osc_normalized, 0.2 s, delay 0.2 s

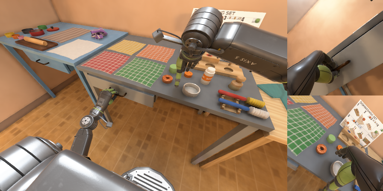R 492 28 959, 0 0 -100, 100 0 0, 96, tips 15 -12 123, 21 106 124, 4 106 125, -13 107 122, -28 104 102. L 456 355 755, 90 -5 -44, -44 2 -90, 0, tips 15 -43 124, 21 -50 124, 5 -47 122, -12 -48 122, -29 -57 110. Base. Head 22 47. Camera 97 32 1226, 63 25 -73, 37 -93 0

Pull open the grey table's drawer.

[0.000, 0.000, 0.000, 0.000, 0.000, 0.000, -1.00, 0.000, 0.000, 0.000, 0.000, 0.000, 0.000, 0.000, 0.000, 0.000, 0.000, 0.000, 0.000, 0.000, 0.000, 0.000, -0.027, -0.002, 0.000, 0.000, 0.000, 0.000, 1.00, 0.000, 0.000, 0.000, 0.000, 0.000, 0.000, 0.000, 0.000, 0.000, 0.000, 0.000, 0.000, 0.000, 0.000, 0.000, 0.000, 0.000, 0.000, 0.000, 0.000]
